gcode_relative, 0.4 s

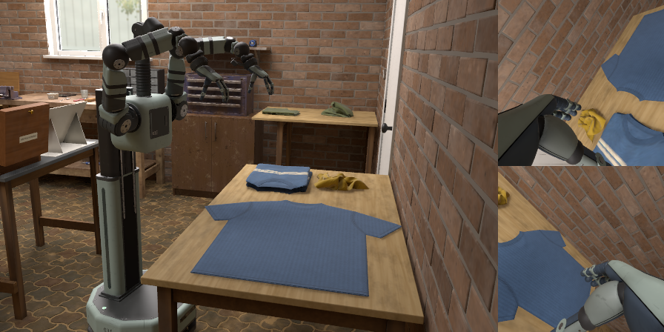R 497 -193 1248, 0 0 -100, 100 0 0, 81, tips 13 -10 103, 18 89 104, 3 90 105, -11 90 102. L 494 241 1235, 0 0 -100, -100 0 0, 81, tips 13 10 103, 18 -89 104, 3 -89 105, -11 -90 102. Base. Camera 1253 -1624 1438, -38 89 -26, 92 40 2

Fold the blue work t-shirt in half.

T1 G91 G1 X0.1 Y-1.5 Z-0.3
T2 G91 G1 X0.3 Y-1.5 Z0.2
M100 (base) 46.2 -114.2 3.5
